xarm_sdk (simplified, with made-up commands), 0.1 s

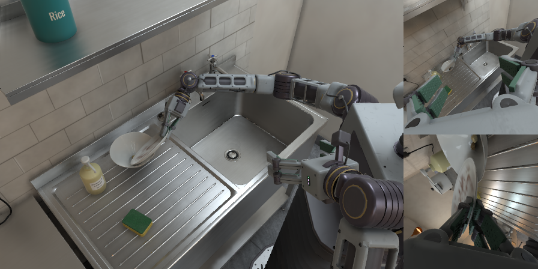R 670 -360 449, 39 79 -47, -84 9 -54, 5. L 321 64 859, 24 -80 -55, -96 -28 -1, 112. Camera 523 494 1414, 0 -66 -75, -100 -1 1
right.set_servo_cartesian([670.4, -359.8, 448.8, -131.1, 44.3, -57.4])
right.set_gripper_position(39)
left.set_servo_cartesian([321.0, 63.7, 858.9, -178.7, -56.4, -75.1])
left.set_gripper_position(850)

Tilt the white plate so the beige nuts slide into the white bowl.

right.set_servo_cartesian([683.0, -365.8, 459.6, -137.3, 51.8, -62.5])
right.set_gripper_position(0)
left.set_servo_cartesian([321.3, 63.8, 858.8, -178.6, -56.4, -75.1])
